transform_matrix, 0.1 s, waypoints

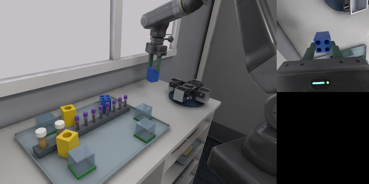R 641 98 999, -1 0 -100, -98 -21 1, 45. Base. Camera -130 561 1264, 81 -41 -42, -41 -91 8
matrix: 0.205 -0.979 -0.006 0.641 -0.979 -0.205 0.003 0.098 -0.004 0.005 -1.000 0.999; gripper: 0.045
base: 0.000 0.000 0.000

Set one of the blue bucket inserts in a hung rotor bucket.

matrix: 0.255 -0.967 -0.006 0.646 -0.967 -0.255 -0.001 0.024 -0.001 0.007 -1.000 1.006; gripper: 0.035
